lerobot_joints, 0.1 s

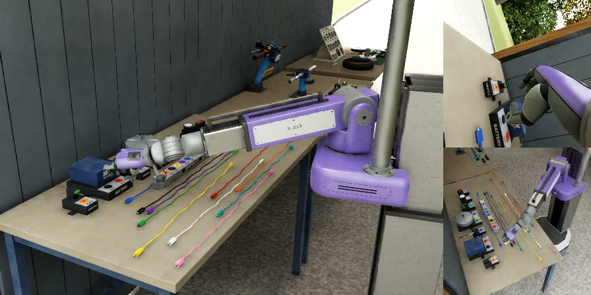R joints -23 78 104 -54 -21 27, 770 238 132, 56 -29 -78, 78 50 37, 17, tips 17 22 105, 17 73 106, 6 36 86, -9 31 78, -18 32 71. Torso joints 693. Base. Camera 37 1514 805, 26 -89 -37, -96 -29 1
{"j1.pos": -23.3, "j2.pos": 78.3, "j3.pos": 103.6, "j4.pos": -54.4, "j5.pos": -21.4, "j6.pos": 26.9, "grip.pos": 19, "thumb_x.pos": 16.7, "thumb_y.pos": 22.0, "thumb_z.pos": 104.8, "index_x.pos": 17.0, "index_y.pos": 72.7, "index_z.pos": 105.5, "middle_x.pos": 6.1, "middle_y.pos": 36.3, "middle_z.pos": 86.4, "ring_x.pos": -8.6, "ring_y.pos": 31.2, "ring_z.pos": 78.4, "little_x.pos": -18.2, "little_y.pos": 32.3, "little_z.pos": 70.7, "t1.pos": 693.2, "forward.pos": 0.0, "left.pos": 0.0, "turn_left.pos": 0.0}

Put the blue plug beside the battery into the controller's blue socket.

{"j1.pos": -17.7, "j2.pos": 74.2, "j3.pos": 88.4, "j4.pos": -66.4, "j5.pos": 0.4, "j6.pos": 24.1, "grip.pos": 2, "thumb_x.pos": 17.7, "thumb_y.pos": 36.0, "thumb_z.pos": 99.8, "index_x.pos": 19.0, "index_y.pos": 59.7, "index_z.pos": 99.5, "middle_x.pos": 6.1, "middle_y.pos": 35.3, "middle_z.pos": 83.4, "ring_x.pos": -8.6, "ring_y.pos": 30.2, "ring_z.pos": 75.4, "little_x.pos": -17.2, "little_y.pos": 32.3, "little_z.pos": 67.7, "t1.pos": 693.2, "forward.pos": 0.0, "left.pos": -0.1, "turn_left.pos": 0.0}
